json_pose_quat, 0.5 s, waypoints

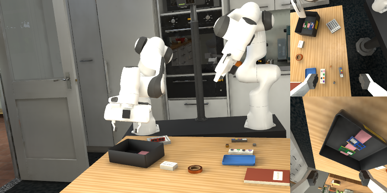R 791 -299 991, 36 -12 -92, -8 98 -16, 80. L 619 118 1161, -6 -51 -86, -97 25 -8, 80. Camera 2252 79 1440, -96 -18 -20, -16 98 -10
{"right": {"position": [0.791, -0.299, 0.991], "rotation": [0.181, -0.056, 0.979, -0.072], "gripper": 0.080}, "left": {"position": [0.619, 0.118, 1.161], "rotation": [0.184, 0.582, -0.768, 0.192], "gripper": 0.080}}

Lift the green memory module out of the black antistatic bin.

{"right": {"position": [0.834, -0.278, 0.967], "rotation": [0.198, 0.178, 0.963, -0.039]}, "left": {"position": [0.619, 0.119, 1.161]}}
